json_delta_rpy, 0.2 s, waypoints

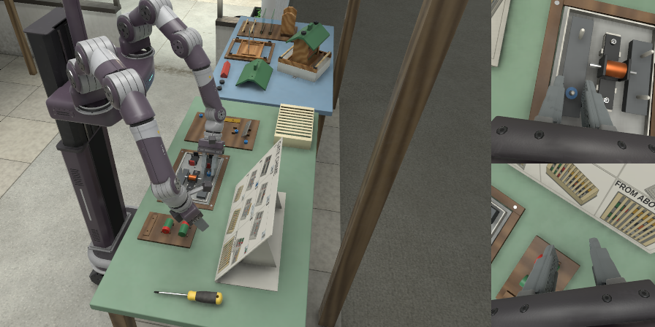R 465 -420 115, 30 30 -91, 70 -72 0, 44. L 417 -112 38, 0 -56 -83, -100 0 0, 26. Base. Camera 701 -1195 1074, -10 74 -66, 98 17 5

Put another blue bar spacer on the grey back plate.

{"right": {"rotation": {"roll": 0.2, "pitch": -0.1, "yaw": -0.6}}, "left": {"position": {"x": 0.2, "y": -0.3, "z": 4.0}, "rotation": {"roll": -0.5, "pitch": 0.2, "yaw": 0.5}, "grip": 0.34}, "base": {"forward": 0.4, "left": -0.8, "turn_left": 0.0}}
